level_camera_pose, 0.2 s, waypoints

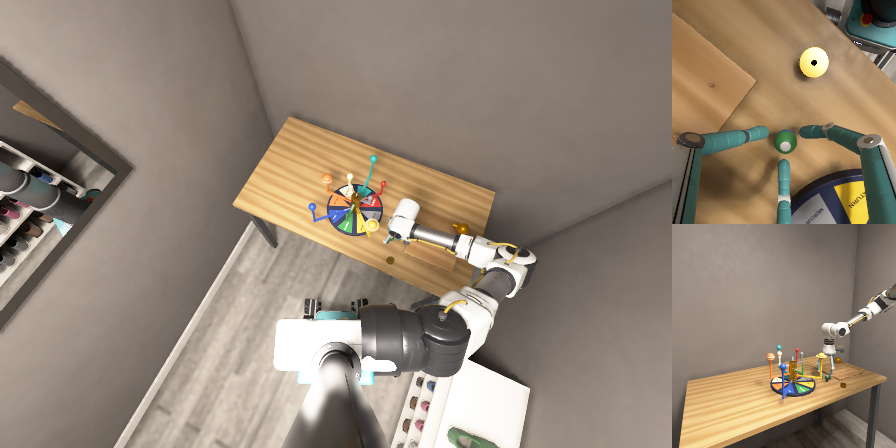R 248 1229 410, 0 100 0, -97 0 26, 43, tips 0 -28 199, 24 14 200, -24 14 200. Base. Camera 2027, 0 93 36, 100 0 0
R562807352500600500403500526043t500500500i500500500m500500500 B500500500

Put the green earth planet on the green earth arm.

R562808352500600500403500526038t500503500i497498500m503498500
